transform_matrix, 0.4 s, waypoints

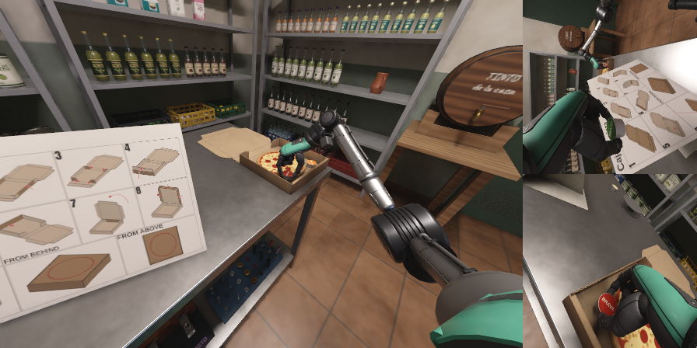R 618 -318 900, -1 -1 -100, 53 85 -2, 20, tips 15 22 124, 15 69 125, 6 45 63, -10 42 56, -22 42 51. L 434 362 1142, 61 -3 -79, 4 100 0, 19, tips 15 -23 125, 15 -69 125, 6 -45 63, -10 -43 56, -22 -41 51. Base. Head -20 25. Camera 171 -32 1255, 75 -31 -58, -34 -94 6
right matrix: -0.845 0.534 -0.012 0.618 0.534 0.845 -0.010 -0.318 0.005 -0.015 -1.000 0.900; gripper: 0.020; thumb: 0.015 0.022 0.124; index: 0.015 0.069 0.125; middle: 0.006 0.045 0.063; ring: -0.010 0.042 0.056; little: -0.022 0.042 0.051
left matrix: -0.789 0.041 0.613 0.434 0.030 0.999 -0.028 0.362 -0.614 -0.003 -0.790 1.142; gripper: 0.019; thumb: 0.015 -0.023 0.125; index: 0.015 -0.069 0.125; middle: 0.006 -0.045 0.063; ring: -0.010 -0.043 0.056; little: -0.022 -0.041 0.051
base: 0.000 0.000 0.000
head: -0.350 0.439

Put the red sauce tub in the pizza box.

right matrix: -0.845 0.535 -0.011 0.617 0.535 0.845 -0.009 -0.316 0.004 -0.014 -1.000 0.875; gripper: 0.005; thumb: 0.016 0.036 0.121; index: 0.017 0.056 0.122; ring: -0.010 0.041 0.057
left matrix: -0.793 0.045 0.608 0.434 0.036 0.999 -0.026 0.362 -0.609 0.002 -0.793 1.143; gripper: 0.003; thumb: 0.016 -0.037 0.121; index: 0.017 -0.056 0.122; middle: 0.007 -0.045 0.063; ring: -0.010 -0.043 0.055; little: -0.021 -0.041 0.051
